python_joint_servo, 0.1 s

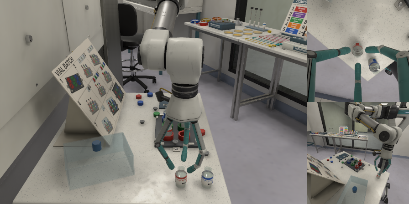R joints 90 39 -113 99 -94 68 66, 470 -123 72, 0 0 -100, -100 8 0, 38, tips 0 -25 199, 22 13 200, -22 13 200. Torso joints 488. Base. Camera 709 395 536, -27 -85 -45, -95 31 -1
arm.servo_j([1.563, 0.684, -1.964, 1.729, -1.648, 1.179, 1.143])
arm.gripper.move(0.038)
arm.move_thumb(0.000, -0.025, 0.199)
arm.move_index(0.022, 0.013, 0.200)
arm.move_middle(-0.022, 0.013, 0.200)
torso.move(0.488)
base.move(0.000, 0.000, 0.000)

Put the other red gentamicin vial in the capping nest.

arm.servo_j([1.516, 0.668, -1.976, 1.696, -1.683, 1.140, 1.142])
arm.move_index(0.022, 0.013, 0.199)
arm.move_middle(-0.022, 0.013, 0.199)
